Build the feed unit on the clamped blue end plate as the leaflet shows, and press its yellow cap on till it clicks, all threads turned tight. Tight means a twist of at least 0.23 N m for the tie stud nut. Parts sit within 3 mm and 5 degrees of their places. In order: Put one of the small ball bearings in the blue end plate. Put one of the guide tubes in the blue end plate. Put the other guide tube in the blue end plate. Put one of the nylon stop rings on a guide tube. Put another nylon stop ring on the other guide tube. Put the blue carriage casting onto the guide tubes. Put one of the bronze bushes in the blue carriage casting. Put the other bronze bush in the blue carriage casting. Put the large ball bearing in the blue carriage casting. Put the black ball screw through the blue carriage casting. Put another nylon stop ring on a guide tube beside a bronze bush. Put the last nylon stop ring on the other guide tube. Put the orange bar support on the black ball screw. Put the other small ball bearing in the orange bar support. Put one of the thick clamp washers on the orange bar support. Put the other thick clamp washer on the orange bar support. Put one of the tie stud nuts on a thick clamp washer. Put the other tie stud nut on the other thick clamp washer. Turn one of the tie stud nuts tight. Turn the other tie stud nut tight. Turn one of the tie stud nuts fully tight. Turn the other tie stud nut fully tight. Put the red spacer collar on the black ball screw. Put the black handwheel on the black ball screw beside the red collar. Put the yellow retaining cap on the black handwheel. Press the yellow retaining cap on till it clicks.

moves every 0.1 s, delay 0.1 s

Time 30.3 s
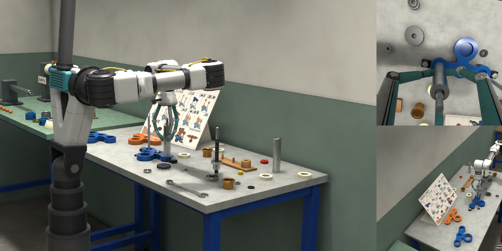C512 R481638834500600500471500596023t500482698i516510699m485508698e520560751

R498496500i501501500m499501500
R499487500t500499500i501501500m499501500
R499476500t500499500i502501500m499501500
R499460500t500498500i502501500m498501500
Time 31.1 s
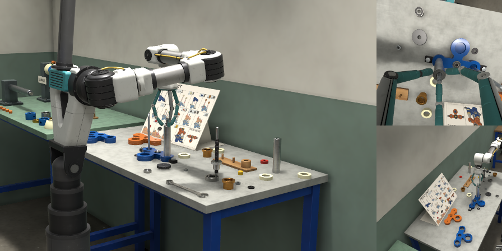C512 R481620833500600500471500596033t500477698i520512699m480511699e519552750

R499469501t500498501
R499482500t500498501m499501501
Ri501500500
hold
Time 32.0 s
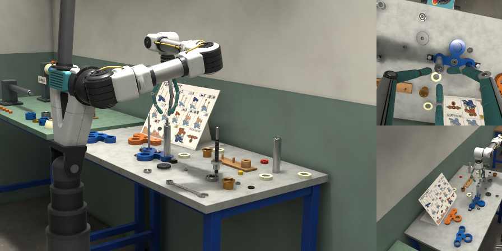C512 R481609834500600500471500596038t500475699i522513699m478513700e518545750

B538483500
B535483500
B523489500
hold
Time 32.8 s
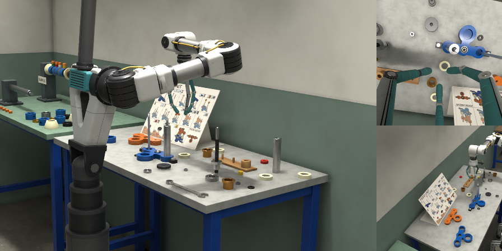C512 R498609837500600500471500596038t500475699i522513699m478513700e534545754

hold
hold
hold
hold
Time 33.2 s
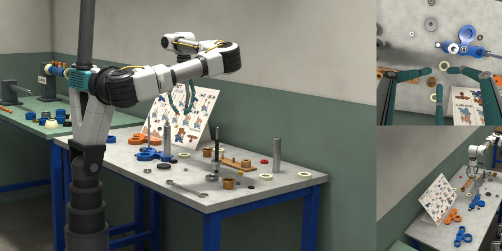C512 R498610837500600500471500596038t500475699i522513699m478513700e534545753

hold
R509500495t500497500i502501500m498501499
R522501489
R539503481m498501500
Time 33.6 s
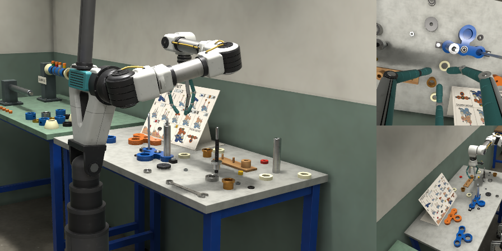C512 R498610837500600500471500596039t500474699i523513699m478513700e535546753

R551505475
R559506472
R562506470e512510458
R562505470
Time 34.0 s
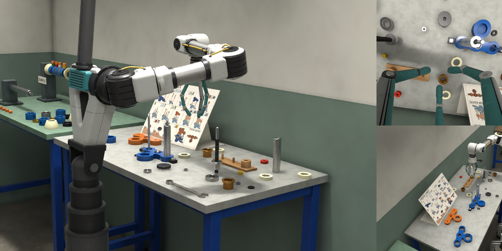C512 R514611830500600500471500596044t500472699i524514699m476514700e539549742

R562505470
R562505470
R562505470
R562505470e503507471
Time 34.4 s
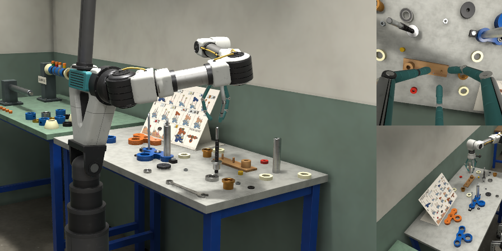C512 R535613820499600500471499596044t500472699i524514699m476514700e542552728

R562505470
R562505470500501499500
R562505470
R562505470
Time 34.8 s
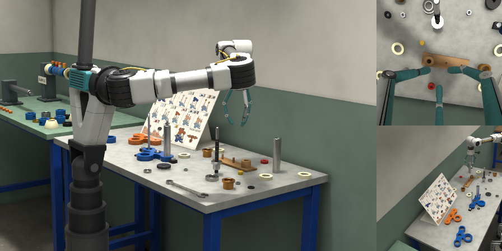C512 R557616810499600500471499596044t500472699i524514699m476514700e543555719

R562505471
R559506472e501505495
R554507474e501504499
R542507480e500503499
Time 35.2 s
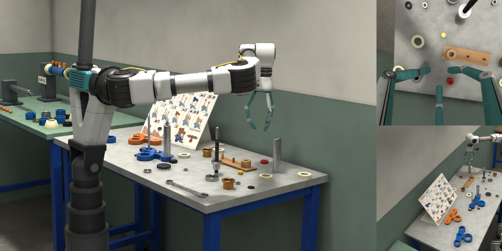C512 R576618801499600501471499596044t500472699i524514699m476514700e544558715

R528506486
R514504492
hold
hold
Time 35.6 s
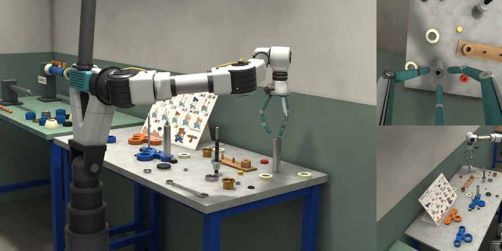C512 R590621794499600501472499596044t500472699i524514699m476514700e544558715

hold
hold
R499506501
R499516502
R499528502
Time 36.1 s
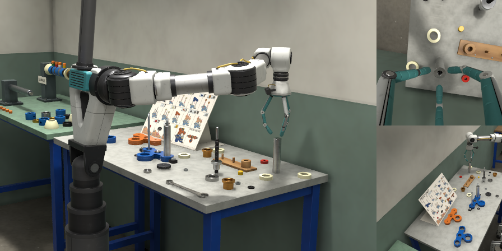C512 R591621794500600500472500596044t500472699i524514699m476514700e544559714

R499536502
R498539501
R498537500
R498529500
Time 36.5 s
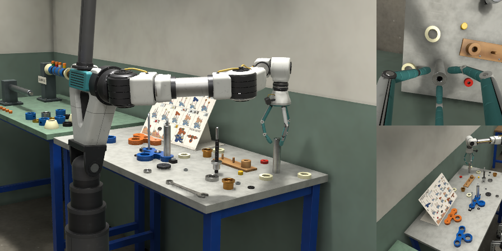C512 R591632794500600500472500596044t500472699i524514699m476514700e544564715

R498520500
R498511500e500503501
hold
R499500500
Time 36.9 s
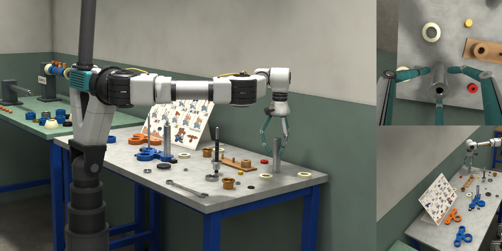C512 R591641794500600500472500596044t500472699i524514699m476514700e544568714

hold
hold
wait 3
R499497500
hold
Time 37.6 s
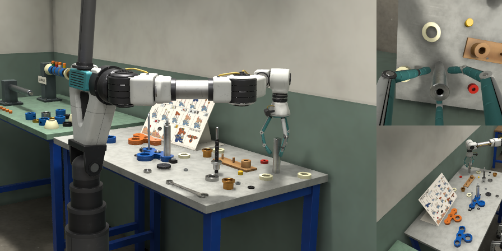C512 R591641794500600500472500596044t500472699i524514699m476514700e544567714

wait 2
R498499500
hold
Rt500505500i496498500m505497500
Rt500511500i491495500m510494500
Rt500501500i499500500m502499500
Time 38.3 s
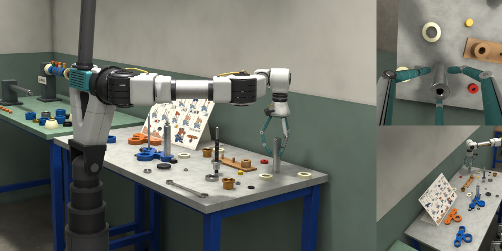C512 R591641794500600500472500596041t500473699i523513699m477514700e544567714

Rt500508498i490494498m510494497
Rt500517494i479488492m521488492
Rt500527491i468481486m531482486
Rt500525491i468481486m531482486
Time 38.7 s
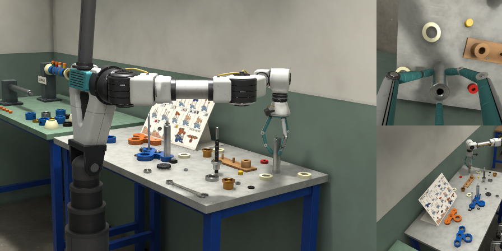C512 R591641794500600500472500596025t500481698i517510699m485509698e544567714

Rt500517495i477487491m522487491
R498496500
R497494501
R492487503
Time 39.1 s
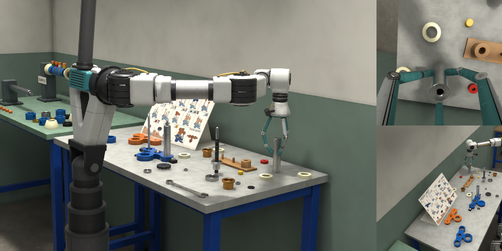C512 R591641794500600500472500596023t500482698i516510699m485509698e544567714

R484477508t500518494i475486490m524486490
R471468515t500521493i472484488m527484488
R455464523t500524491i469482485m531483485
R444467528t500525490i467481484m532482484
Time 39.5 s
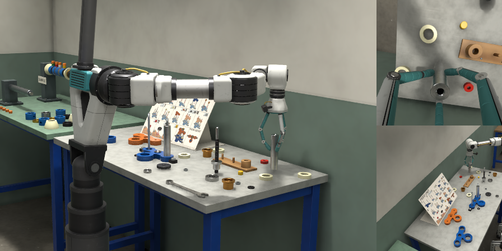C512 R587636796500600500472500596023t500482698i516510699m485509699e544565714

R438470531e500487513
R437473532t500524491e499486515
R437474532e499486519
R437475532e499489522
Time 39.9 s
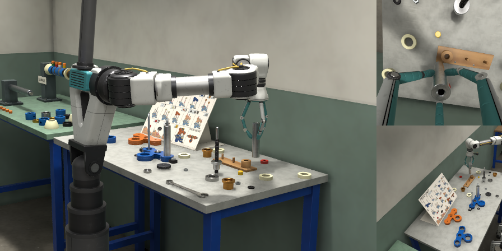C512 R569627806501600500472500596023t500483698i516510699m485509698e544561717

R437475532e498488525
R437475532e497487528
R437474532e495484531
R436474531e494485533
